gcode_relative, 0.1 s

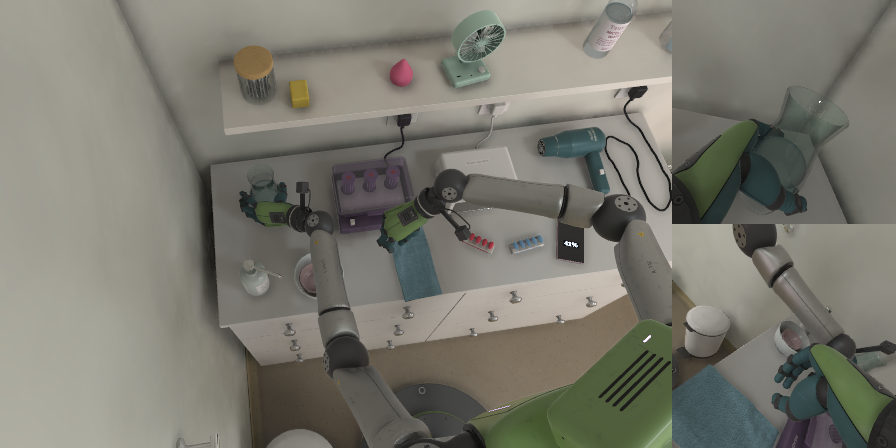R 534 63 111, -1 5 -100, -11 99 5, 13, tips 15 32 124, 24 60 125, 6 60 125, -10 40 66, -21 39 59. L 794 336 63, 87 0 -50, 1 -100 0, 91, tips 15 3 124, 21 -104 125, 4 -102 125, -12 -102 121, -28 -101 104. Camera 134 346 1272, 39 -12 -91, -29 -96 1

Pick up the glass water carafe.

T1 G91 G1 X0.0 Y0.0 Z0.0 A0.0 B0.0 C0.0 S12.6
T2 G91 G1 X0.0 Y0.0 Z0.0 A0.0 B0.0 C0.0 S48.7
T2 M100 (thumb) 0.0 -3.1 -0.7
T2 M100 (index) -0.1 3.0 -1.2
T2 M100 (middle) 0.0 6.1 -0.7
T2 M100 (ring) 0.1 1.0 0.1
